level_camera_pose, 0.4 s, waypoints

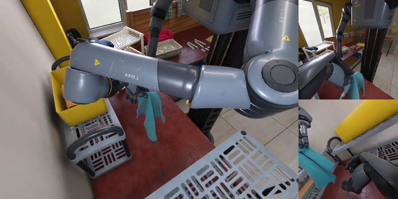R -67 544 498, 52 29 -80, -85 9 -52, 36, tips 17 21 123, 26 73 125, 6 73 124, -15 73 121. L -28 361 352, 58 81 5, -2 8 -100, 0, tips 17 -35 124, 24 -52 125, 6 -51 124, -13 -48 121. Base. Camera 743, -2 75 66, 100 3 0
R483636374552529420415509448036t500500500i500500500m500500500r500500500 L493590338558581505498508400000t500500500i500500500m500500500r500500500 B500500500

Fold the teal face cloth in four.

Lt502477491i499514494m500504499
